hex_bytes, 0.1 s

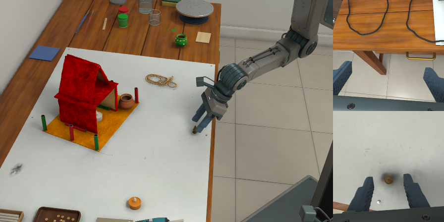R 143 1011 1201, -48 87 -7, -15 0 99, 45. L 261 859 546, -67 73 -11, 8 23 97, 110. Camera 1812, 2 62 78, 100 -4 0

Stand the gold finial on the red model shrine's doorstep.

7F180A833800800800976800800800800800800000
